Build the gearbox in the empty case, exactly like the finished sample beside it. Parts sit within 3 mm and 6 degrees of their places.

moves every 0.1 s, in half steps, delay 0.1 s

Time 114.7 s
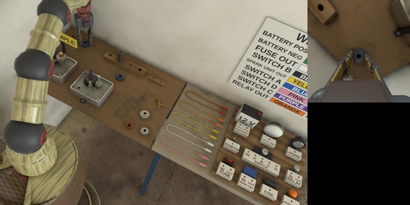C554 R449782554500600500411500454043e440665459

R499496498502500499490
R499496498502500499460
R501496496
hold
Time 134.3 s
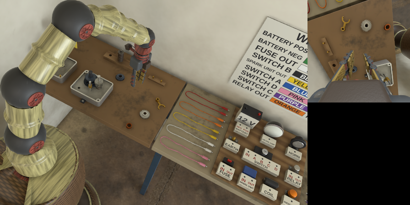C554 R526757468499600500436499423033e468625405

R608540488
R600546489499498498500
R588554491
R563552493501498496500
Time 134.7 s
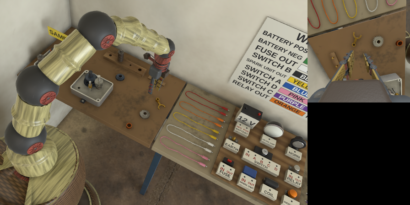C554 R550767465498600500437499422033e486637410

R535542496501498496500
R510524499
R499510498
hold
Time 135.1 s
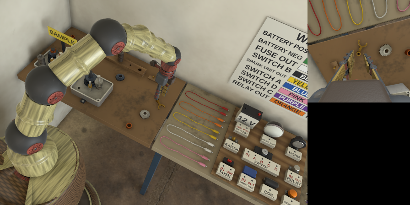C554 R555774465500600500438500422033e490642411

hold
hold
R496498501
R494498502
R494496502
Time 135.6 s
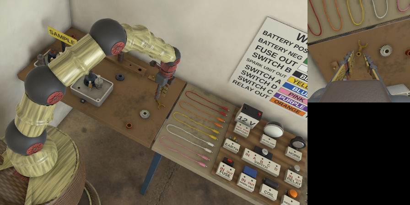C554 R555774465500600500438500422033e490642411

hold
hold
hold
R497506499
R497516499
